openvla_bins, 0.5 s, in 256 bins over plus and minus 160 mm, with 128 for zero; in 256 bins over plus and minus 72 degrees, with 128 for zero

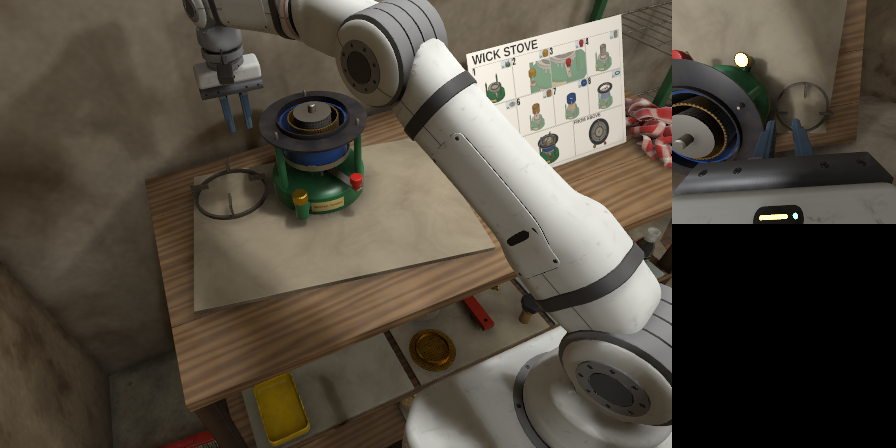R -187 -196 855, 5 69 72, -95 26 -19, 22. Base. Camera 697, -5 -69 -72

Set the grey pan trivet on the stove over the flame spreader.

95 184 164 128 132 133 50 128 128 128
